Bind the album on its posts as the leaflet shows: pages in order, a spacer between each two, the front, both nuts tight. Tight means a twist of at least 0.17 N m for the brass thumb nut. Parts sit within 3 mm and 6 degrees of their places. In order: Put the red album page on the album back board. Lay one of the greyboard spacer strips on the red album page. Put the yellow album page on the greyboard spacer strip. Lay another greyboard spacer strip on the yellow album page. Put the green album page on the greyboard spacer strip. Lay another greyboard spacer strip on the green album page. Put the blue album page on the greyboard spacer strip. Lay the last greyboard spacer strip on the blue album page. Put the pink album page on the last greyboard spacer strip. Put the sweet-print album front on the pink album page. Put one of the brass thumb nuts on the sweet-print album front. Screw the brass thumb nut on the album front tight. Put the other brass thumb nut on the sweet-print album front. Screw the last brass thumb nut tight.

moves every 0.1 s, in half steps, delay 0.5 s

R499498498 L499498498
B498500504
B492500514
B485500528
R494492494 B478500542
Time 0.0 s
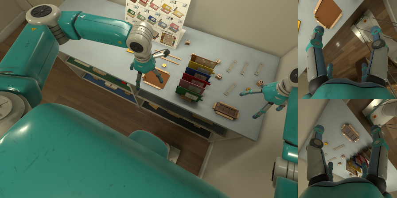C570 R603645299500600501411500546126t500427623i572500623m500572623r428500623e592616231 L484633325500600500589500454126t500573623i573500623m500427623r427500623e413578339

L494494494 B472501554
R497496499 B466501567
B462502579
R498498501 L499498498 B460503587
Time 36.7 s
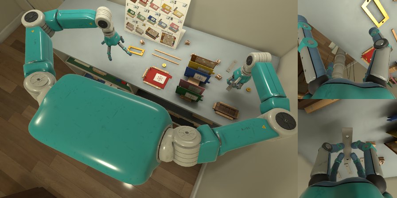C570 R601682342501600500498500600026t500482622i521500623m500521623r480500623e594622269 L437666386500600500545500589124t500569623i596500609m500431623r405500610e365612378

R374492523500492500500
R376496522500492500500
R376498522501490502500
R376498522499490503500
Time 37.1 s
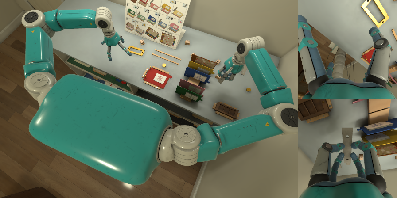C570 R580668346501600500492500600026t500482622i521500623m500521623r480500623e593617274 L437667386500600500545500589124t500569623i596500609m500431623r405500610e365612378

R374496523498490501500
R374496523500490500500
R373496522501490502500
R375498521501492502500e432504573
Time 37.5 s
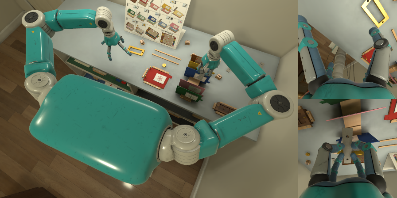C570 R556667350501600500486500599026t500482622i521500623m500521623r480500623e590619284 L437666386500600500545500589124t500569623i596500609m500431623r405500610e365612378

R376502522501492502500e423502571
R376510522500490500500
R384530520500490500500
R393550519501492502500
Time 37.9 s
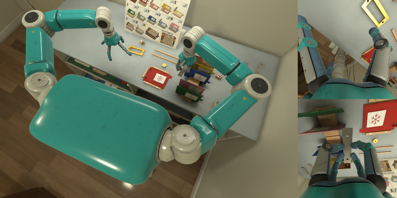C570 R526667356500600500478500598026t500482622i521500623m500521623r480500623e576623305 L437666386500600500545500589124t500569623i596500609m500431623r405500610e365612378

R416566515503494501500
R436576510503496501500
R463564504
R486542499500498500500
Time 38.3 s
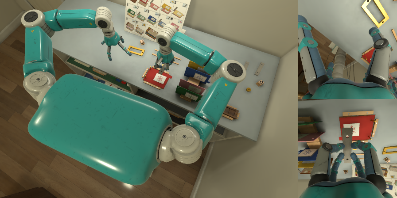C570 R500671361500600499471501596026t500482622i521500623m500521623r480500623e558624319 L437667386500600500545500589124t500569623i596500609m500431623r405500610e365612378

R497520499
hold
hold
R501496497
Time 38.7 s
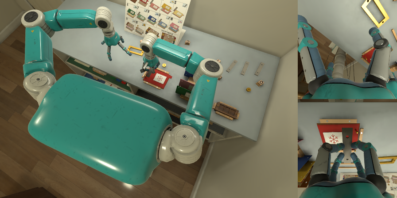C570 R486686364500600500469500595026t500482622i521500623m500521623r480500623e546633324 L437667386500600500545500589124t500569623i596500609m500431623r405500610e365612378

hold
hold
hold
R497498499
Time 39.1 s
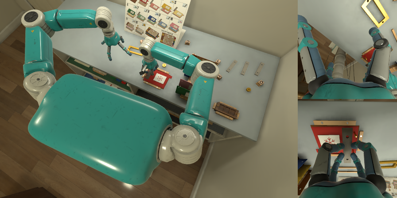C570 R485689364500600500468500595026t500482622i521500623m500521623r480500623e545634324 L437666386500600500545500589124t500569623i596500609m500431623r405500610e365612378

R497500502
R493500504
R491500505
R491500505
R494500506500502500500
R494500506
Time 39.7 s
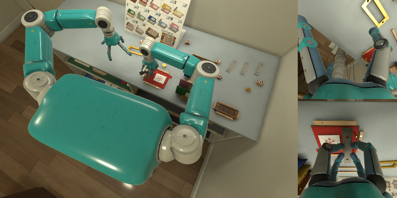C570 R485689364500600500468500595026t500482622i521500623m500521623r480500623e545634324 L437666386500600500545500589124t500569623i596500609m500431623r405500610e365612378

R493500504
R491502505
R491502505
R494500506
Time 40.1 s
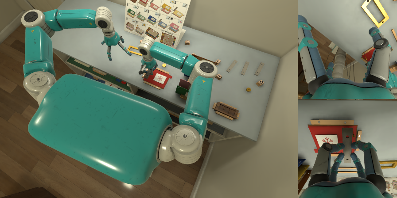C570 R484690365500600500468500595026t500482622i521500623m500521623r480500623e543635324 L437666386500600500545500589124t500569623i596500609m500431623r405500610e365612378

R496500505499500498500
R495500503
R494502501
R497502499
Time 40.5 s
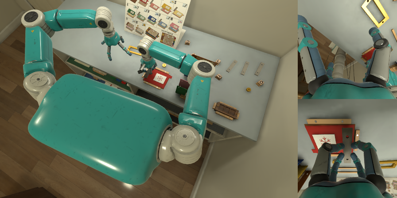C570 R482691367500600500469500595026t500482622i521500623m500521623r480500623e541635325 L437666386500600500545500589124t500569623i596500609m500431623r405500610e365612378

R499502498
R500502500
R499502498
R499502498
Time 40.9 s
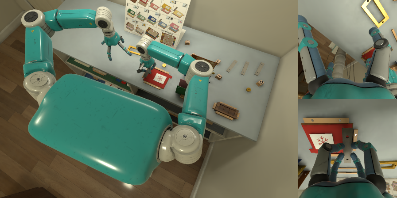C570 R481691368500600499469501595026t500482622i521500623m500521623r480500623e539635326 L437666386500600500545500589124t500569623i596500609m500431623r405500610e365612378

R501502497
R501502497
R500502500
R500504500
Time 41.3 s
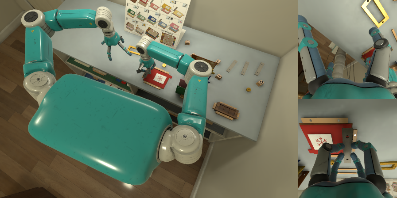C570 R481692368500600499469501595026t500482622i521500623m500521623r480500623e539635325 L437666386500600500545500589124t500569623i596500609m500431623r405500610e365612378

R499506498
R499508498
R499508498
R499508498
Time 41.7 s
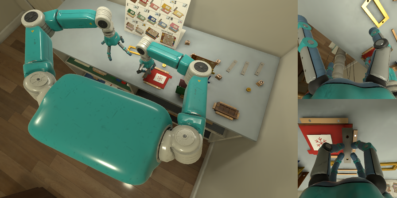C570 R481693368500600499469501595026t500482622i521500623m500521623r480500623e539636325 L437666386500600500545500589124t500569623i596500609m500431623r405500610e365612378

R499508498
R499508498
R499506498
R499506498
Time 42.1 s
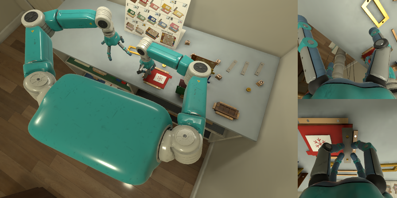C570 R481695368500600499469501595026t500482622i521500623m500521623r480500623e538637325 L437666386500600500545500589124t500569623i596500609m500431623r405500610e365612378

R499508498
R499508498
R499508498
R501508497
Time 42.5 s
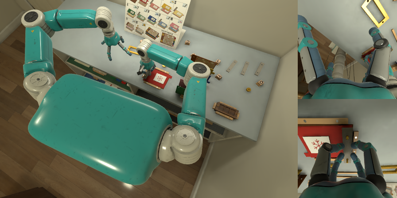C570 R481698368500600499469501595026t500482622i521500623m500521623r480500623e538638325 L437666386500600500545500589124t500569623i596500609m500431623r405500610e365612378

R501508497
R499506498
R499502498
hold
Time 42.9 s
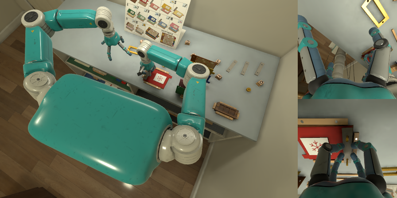C570 R481699368500600499469501595026t500482622i521500623m500521623r480500623e538639325 L437666386500600500545500589124t500569623i596500609m500431623r405500610e365612378

hold
R500498500t500508497i488500495m500488495r513500494
Rt500503498i494500497m500493497r507500497
Rt500496500i502500499m500502499r499500499
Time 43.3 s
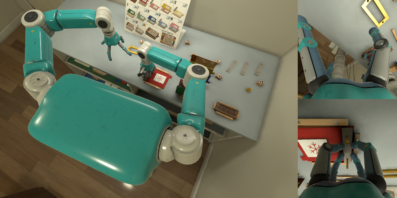C570 R481702368500600499469501595026t500482622i521500623m500521623r480500623e538640324 L437666386500600500545500589124t500569623i596500609m500431623r405500610e365612378

Rt500492500i506500500m500506500r494500500
Rt500492501i506500501r494500500
Rt500495501m500505501
R499492498
R499480498
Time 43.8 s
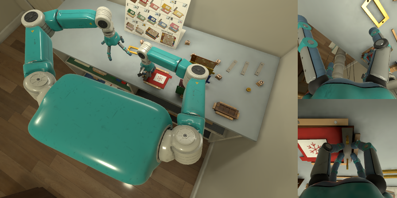C570 R481702368500600499469501595026t500481622i521500623m500521623r479500623e538640324 L437666386500600500545500589124t500569623i596500609m500431623r405500610e365612378

R503464498e512478505
R511448498501500502500e521470504
R532442495501500506500t500501500i499500500m500499500r501500500
R572446492504500511500t500505498i494500498m500494498r506500498
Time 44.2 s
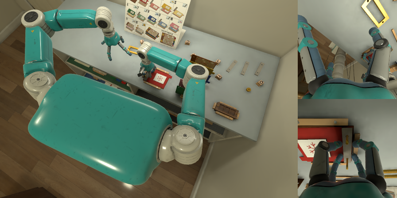C570 R481702368500600499469501595038t500474623i525500623m500525623r474500623e537640324 L437666386500600500545500589124t500569623i596500609m500431623r405500610e365612378

R605456489506500515500t500502500i499500500m500498500r502500500
R618462488509500515500t500503499i495500499m500495499r505500499
R618462488509500515500t500500501i500500501m500500501r499500501
R621462489507500517500t500501500i498500500m500498500r502500500
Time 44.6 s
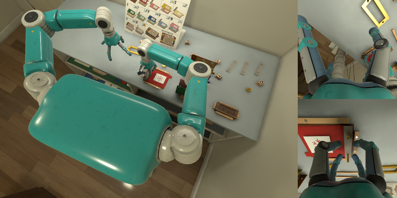C570 R483694368499600500469500595040t500473623i526500623m500527623r473500623e543635324 L437666386500600500545500589124t500569623i596500609m500431623r405500610e365612378

R623462488507500517500t500500501i500500501m500500501r500500501
R621464489507500517500t500502499i497500499m500497499r503500499e574480421
R618464488507500517500t500501500i501500500m500501500r500500501
R618462488507500517500i501500500m500501500r499500500
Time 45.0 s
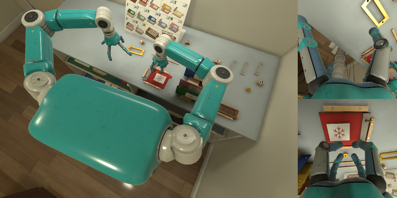C570 R504685366489599506469491595033t500477622i523500622m500523622r477500622e566633312 L437666386500600500545500589124t500569623i596500609m500431623r405500610e365612378

R618462488509500515500t500499501
R621464489509500515500
R617470489507500517500
R608486490506500515500
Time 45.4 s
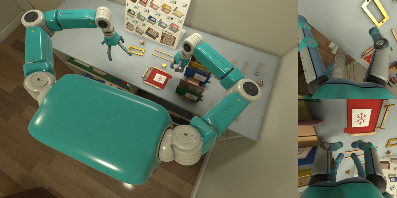C570 R527678365478597511471483594031t500477623i522500623m500522623r478500623e579630299 L437666386500600500545500589124t500569623i596500609m500431623r405500610e365612378

R583506490506500510500
R545520494
R512522497
R500512500
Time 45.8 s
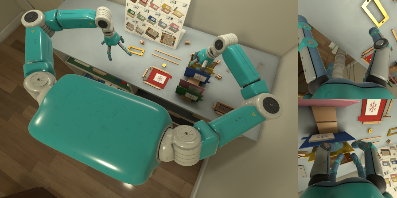C570 R553670362466593517473474593032t500477623i522500623m500522623r477500623e589627284 L437666386500600500545500589124t500569623i596500609m500431623r405500610e365612378

R499502498500500500500
hold
hold
hold
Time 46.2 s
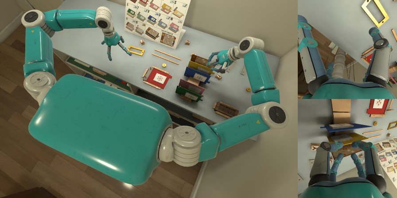C570 R570671361459589520475468591032t500477623i522500623m500523623r477500623e591628278 L437666386500600500545500589124t500569623i596500609m500431623r405500610e365612378

hold
hold
R499510503
R497524507
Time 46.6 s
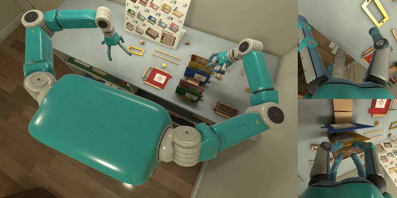C570 R570673361459589520475468591032t500477623i522500623m500523623r477500623e591629278 L437666386500600500545500589124t500569623i596500609m500431623r405500610e365612378

R496530505
R498526501
R501524497
R501522497e499504498
R499514498
R500502500502502499500
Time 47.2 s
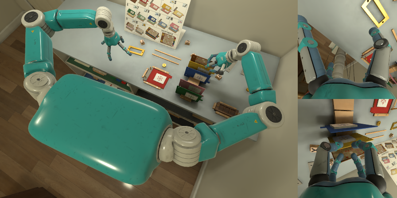C570 R570677362459589520475468591032t500477623i522500623m500523623r477500623e590631279 L437666386500600500545500589124t500569623i596500609m500431623r405500610e365612378

R499498498
hold
R499496498
Rt500505499i497500500m500497500r503500500
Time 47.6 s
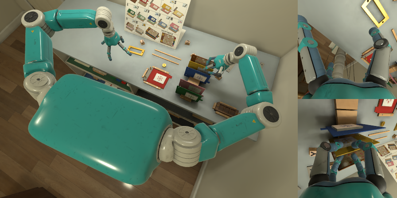C570 R570682362459589520475468591032t500477623i522500623m500523623r477500623e590633279 L437666386500600500545500589124t500569623i596500609m500431623r405500610e365612378

Rt500506499i496500500m500496500r504500500
Rt500505500i496500500m500496500r504500500
Rt500504500i496500500m500496500r504500500
Rt500504500i496500500m500496500r504500500
Rt500505500i496500500m500496500r504500500
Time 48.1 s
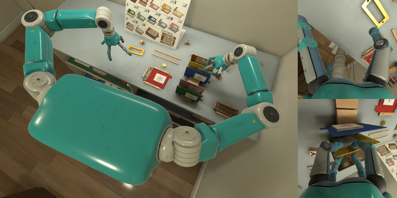C570 R570682362460589521476467591032t500477623i522500623m500522623r477500623e590633278 L437666386500600500545500589124t500569623i596500609m500431623r405500610e365612378

Rt500504500i495500500m500495500r505500500
Rt500504500i495500500m500495500r505500500
Rt500505500i495500500m500495500r505500500
Ri495500500m500495500r505500500
Rt500505500i495500500m500495500r505500500
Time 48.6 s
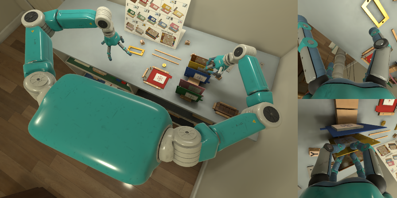C570 R570682362460589521476467591020t500484623i517500623m500517623r482500623e590633278 L437666386500600500545500589124t500569623i596500609m500431623r405500610e365612378

Ri495500500m500495500r505500500
Rt500499500i494500500m500499500r501500500
Rt500502499i497500499m500497499r503500499
Rt500507496i492500495m500491495r509500495
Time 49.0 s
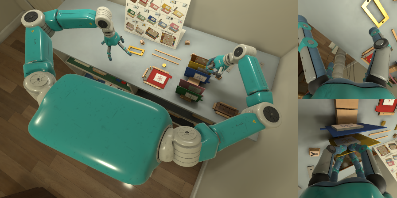C570 R570682362460589521476468591008t500491623i512500623m500512623r488500623e590633278 L437666386500600500545500589124t500569623i596500609m500431623r405500610e365612378

Rt500511494i487500491m500486491r514500491
Rt500512493i485500490m500484490r516500490
Rr515500491
Rm500486492r514500492
Rt500510494
hold
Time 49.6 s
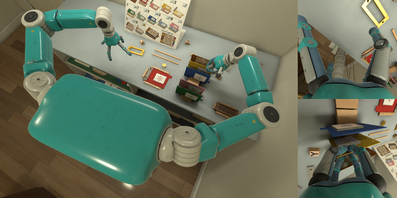C570 R570682362460589521476468591002t500493623i508500623m500508623r491500623e590633278 L437666386500600500545500589124t500569623i596500609m500431623r405500610e365612378

R499494498
R499482498
R499466498
R494446501
R485430506 L502496496502500499500
R462422518 L520490483509500495500
R438420530498498501500 L542484468517500493500
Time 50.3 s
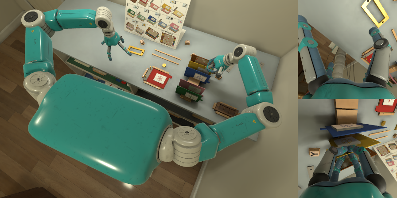C570 R570681362460589521476468591001t500493623i507500623m500508623r492500623e590632278 L437666386500600500545500589124t500569623i596500609m500431623r405500610e365612378

R419426532491498505500 L567476453525500487500
R408436525485498509500 L585472443530500484500
R403458509470500516500 L591468437534500482500
R401476494457500521500e457494569 L591468434535500481500
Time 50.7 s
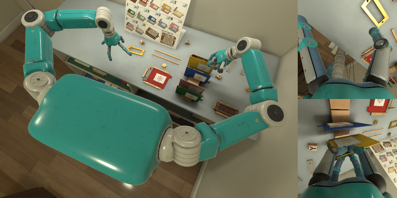C570 R566668364460589521476467591001t500493623i507500623m500508623r492500623e590627280 L439666385502600502545497589124t500569623i596500609m500431623r405500610e365611378

R405492484450500525500e456502563 L591470434534500482500
R409500480448500526500 L592470436534500482500
R412504478448500526500 L592470436534500482500
R416504476450498525500 L593472438534500482500
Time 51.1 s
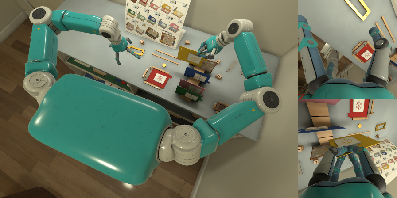C570 R550656369455588513476474594001t500493623i507500623m500508623r492500623e586624290 L453662376510597520544477587124t500569623i596500609m500431623r405500610e374610380

R432504480459498522500 L598484446529500485500e623484460
R454502485471500515500 L597500459522500489500e606492456
R476500491485500506500 L580510474513500495500
R491498496i486499491r514499492 L555512486
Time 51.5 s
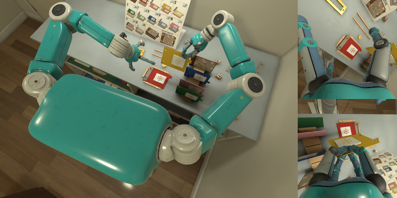C570 R527655365438575478478510597001t500493623i507500623m500508623r492500623e575625306 L476654361524585547538447576124t500569623i596500609m500431623r405500610e404606379

Ri486499491r514499492 L526506496
Ri485499491r514499492 L508500498
Ri485499491r514499492
Ri485499491r514499492
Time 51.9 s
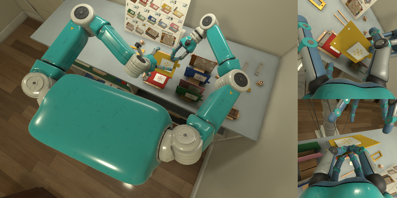C570 R516655361430561462475529592001t500493623i507500623m500508623r492500623e569630311 L494653353530574560533433567124t500569623i596500609m500431623r405500610e424604372

Ri485499491r514498492
Ri485498491r514498492
Ri485498491r514498492
Ri485498491r514498492 L499498498
Ri485498491r513498492
